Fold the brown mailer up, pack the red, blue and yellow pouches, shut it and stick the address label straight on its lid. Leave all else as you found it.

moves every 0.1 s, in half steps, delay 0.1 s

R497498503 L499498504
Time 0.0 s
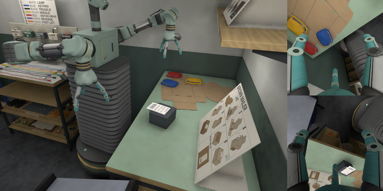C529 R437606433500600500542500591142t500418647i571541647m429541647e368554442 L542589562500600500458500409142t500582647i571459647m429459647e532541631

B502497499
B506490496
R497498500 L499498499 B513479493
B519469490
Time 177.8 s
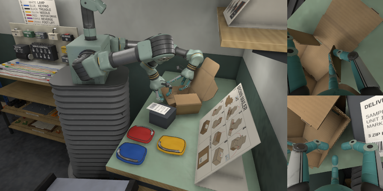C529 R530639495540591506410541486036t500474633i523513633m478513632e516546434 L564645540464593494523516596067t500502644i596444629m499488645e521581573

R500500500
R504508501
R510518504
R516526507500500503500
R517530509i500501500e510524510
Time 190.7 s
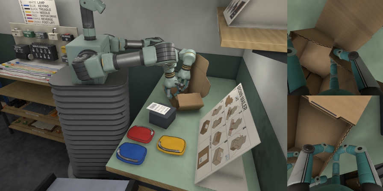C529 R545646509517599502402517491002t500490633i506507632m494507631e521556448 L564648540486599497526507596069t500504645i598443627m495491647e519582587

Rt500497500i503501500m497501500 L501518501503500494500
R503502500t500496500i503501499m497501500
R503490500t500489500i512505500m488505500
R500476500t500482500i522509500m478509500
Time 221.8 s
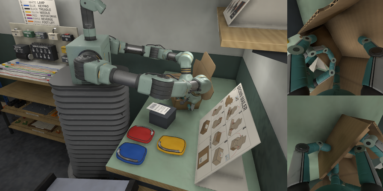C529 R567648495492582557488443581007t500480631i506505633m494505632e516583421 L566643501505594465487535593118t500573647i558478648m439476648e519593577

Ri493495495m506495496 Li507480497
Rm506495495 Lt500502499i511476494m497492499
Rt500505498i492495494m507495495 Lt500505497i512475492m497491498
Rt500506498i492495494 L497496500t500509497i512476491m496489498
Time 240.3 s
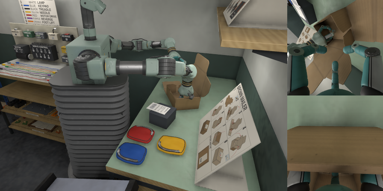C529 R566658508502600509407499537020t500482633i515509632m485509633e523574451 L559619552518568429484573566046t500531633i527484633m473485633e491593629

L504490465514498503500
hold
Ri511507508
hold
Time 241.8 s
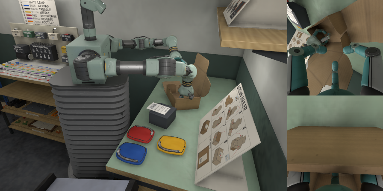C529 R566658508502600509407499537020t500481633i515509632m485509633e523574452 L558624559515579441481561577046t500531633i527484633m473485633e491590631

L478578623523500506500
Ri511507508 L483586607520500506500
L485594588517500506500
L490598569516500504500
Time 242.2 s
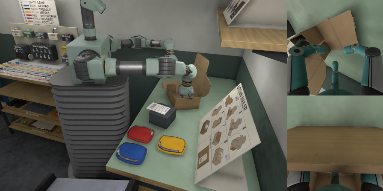C529 R566658508502600509407499537020t500482633i516509632m485509633e523574452 L555639579513586451479551583046t500531633i527484633m473485633e483591636

L494588537
L497574506507500501500
L502552479506500500500
L504534465
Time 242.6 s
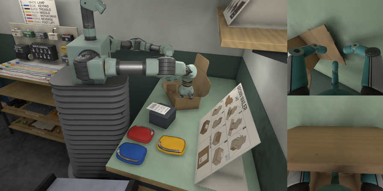C529 R566658508502600508407499537020t500482633i516509632m485509633e523574451 L554652583511588455479547586046t500531633i527484633m473485633e482595636

Ri512507509 L504518459
L504504456500500500500
L504492459493500499500
L502476465484500499500
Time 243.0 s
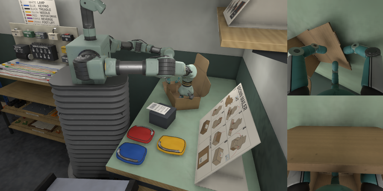C529 R566658508502600509407499537020t500482633i516509632m485509633e523574452 L555655577512589456479545587046t500531632i527484633m473485633e485597634

L502456473477500494500
L500440480476500493500
L500434480479500493500
L502434476482500496500
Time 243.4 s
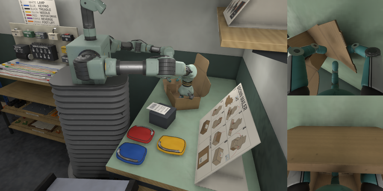C529 R566658508502600509407499537020t500482633i516509632m485509633e523574452 L556648573514583446480556581047t500531633i527484633m473485633e484598634

L503436469486500497500
L504438465490500499500
L503440460493500499500
L503442458494500500500
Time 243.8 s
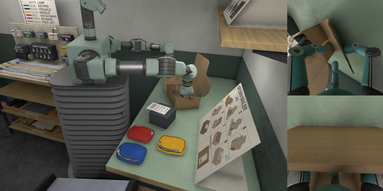C529 R566658508502600509407499537020t500482633i516509632m485509633e523574451 L557636567516578439481563576047t500532633i527484633m473485633e485595634

L504448453497500500500
L507452448503500500500t500499499
L507456442507500501500
L507460439511500503500t500498499
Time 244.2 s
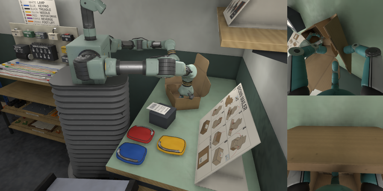C529 R566658508502600508407499537020t500482633i516509632m485509633e523574452 L558629560516578439481563575047t500532633i527484633m473485633e488593632

L507466436514500503500
L507472434517500503500
L509478432518500504500
L507482434518500504500
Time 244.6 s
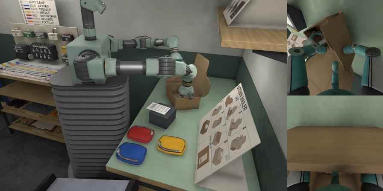C529 R566658508502600509407499537020t500482633i516509632m485509633e523574452 L559623549514583446480556580046t500531632i527484633m473485633e496589626

L504488453
L502492476
hold
hold
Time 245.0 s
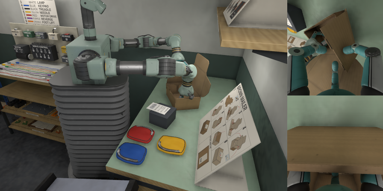C529 R566658508502600509407499537020t500482633i516509632m485509633e523574452 L560622543513587452479550584046t500531632i527484633m473485633e503585619

Lt500500501
Ri512507509
L499500501t500502502i496502500m504502500
L496508527496500499500t500502501i495502500m505502500
L490518558490500499500t500499500i497501499m503501499
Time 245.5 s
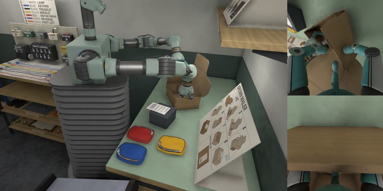C529 R566658508502600509407499537020t500482633i516509633m485509633e523574452 L560622543513586451479550584044t500532633i526485633m474485633e503585619

L487528581489500497500t500496498i497502497m503502497
L486534585489500497500t500495498i497502498m504502498
L487540578490500499500t500496498
L488544571493500499500t500496498i496502499m504502499
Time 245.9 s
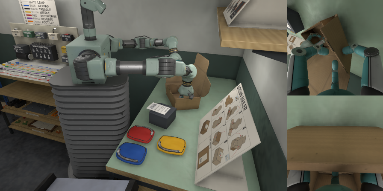C529 R566658508502600508407499537020t500482633i516509633m485509633e523574452 L558627556514583446480556581036t500528632i522487631m479488631e495589627

L490536569494500500500t500496499i496503499m504503499
L490524572496500499500t500496499i495503498m504503498
L487506578496502499500t500501502i503498503m496498503
L484494583496506499500t500502502i505497503m495497503
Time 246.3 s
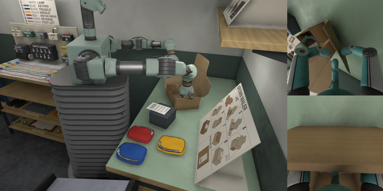C529 R566658508502600509407499537020t500482633i516509633m485509633e523574452 L556633568515581443481559578026t500524631i517490629m483490630e487592633

L483490588492514497500
L483494585489520497500
L487496561490516499500
hold
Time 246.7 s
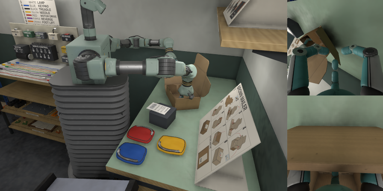C529 R566658508502600509407499537020t500482633i516509633m485509633e523574451 L553632584510577437489564576035t500526633i522487632m478487633e479591639

hold
hold
L500498497500500500500
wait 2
L500526489496500499500
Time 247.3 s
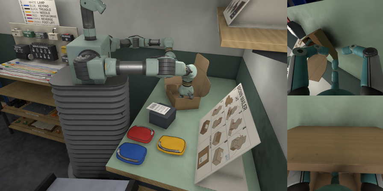C529 R566658508502600509407499537020t500482633i516509633m485509633e523574451 L553632586509576436490565576036t500526633i522487632m478487633e479591639

L502552476490500499500
L504560459487500499500
L507540451487500499500
L509504441490500499500
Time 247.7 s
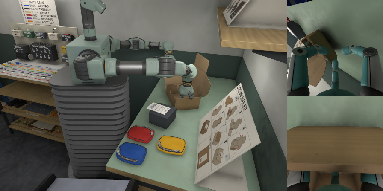C529 R566658508502600509407499537020t500482633i516509633m485509633e523574451 L554639581510573432490569572036t500526633i522487632m478487633e480597637

L509472438493500499500
L507452434
L507448434
L507452431503500500500
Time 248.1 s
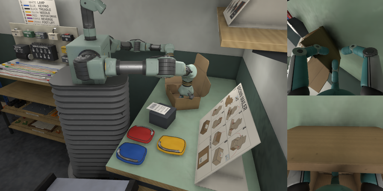C529 R566658508502600509407499537020t500482633i516509633m485509633e523574451 L555637572510570429491571569036t500526633i522487632m478487633e482597636

L507460425510500501500
L509478421520500503500
L509498418530500504500m499499500e564470451
L509518426535500504500
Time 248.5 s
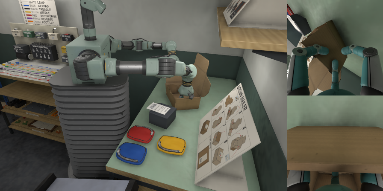C529 R566658508502600509407499537020t500482633i516509633m485509633e523574451 L557630560510573433490568573036t500526633i522487632m478487633e488595631

L507526439538500504500
L504522462528500503500
L501512482
hold
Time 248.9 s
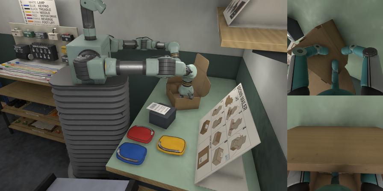C529 R566658508502600509407499537020t500482633i515509633m485509633e523574452 L558634550507586449488552585036t500526633i522487632m477487633e498590623

Ri513507508 L499500499
hold
L499498496
L500498486504500501500
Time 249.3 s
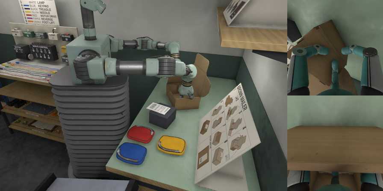C529 R566658508502600509407499537020t500482633i516509633m485509633e523574452 L558635550507587451488550586036t500526633i522487632m477487633e499590622

L502500476508500500500m501500500
L503504466513500501500
L504508465516500501500
L503512466517500503500
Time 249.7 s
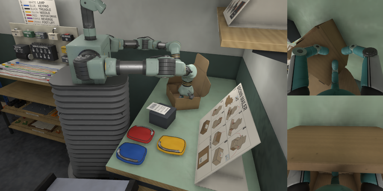C529 R566658508502600509407499537020t500482633i516509633m485509633e523574452 L559635547507588454488547588036t500526633i522487632m478487632e501589620

Ri512507508 L503514472517500503500
L500512480
hold
L499504493503500500500m499498502
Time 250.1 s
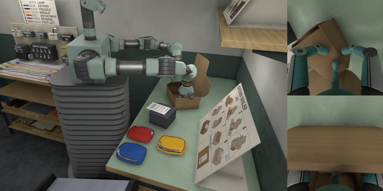C529 R566658508502600509407499537020t500482633i516509633m485509633e523574452 L559637543506592462487538591035t500526633i522489631m478488632e506587614

Li500497502
Lm499497502
Ri511508509
Li501497502
